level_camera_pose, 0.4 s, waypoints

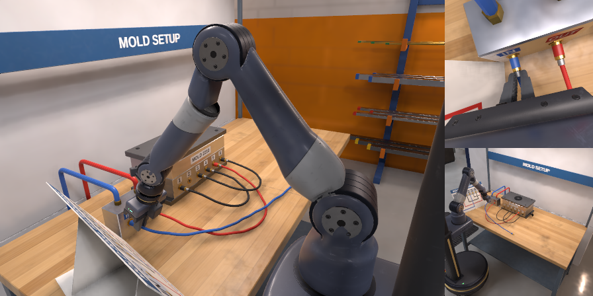R -250 530 704, -35 91 22, 53 0 85, 10. Base. Camera 588, -1 39 92, 100 3 0
R437632426465591522553500585010 B500500500

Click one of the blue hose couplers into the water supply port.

R438633426466592522553499585000
